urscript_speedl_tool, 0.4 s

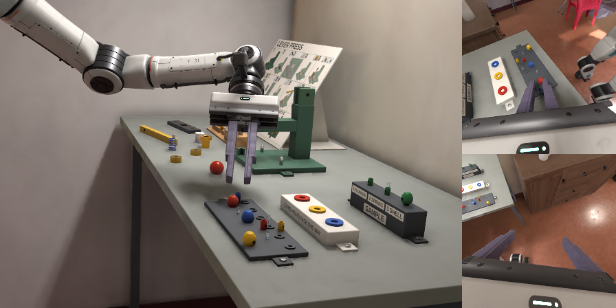R -236 7 432, 43 90 -4, -18 4 -98, 128. L 29 269 957, -5 70 -72, -100 0 7, 20. Base. Camera 325, 1 24 97, 100 -6 0

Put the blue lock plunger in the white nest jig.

speedl(in_tool([0.000, 0.000, 0.000, 0.00, 0.00, 0.00]), a=5) # right
rq_move(0) # right
speedl(in_tool([-0.020, -0.002, 0.028, 0.00, 0.00, 0.00]), a=5) # left
rq_move(216) # left
set_base([0.000, 0.000, 0.000])
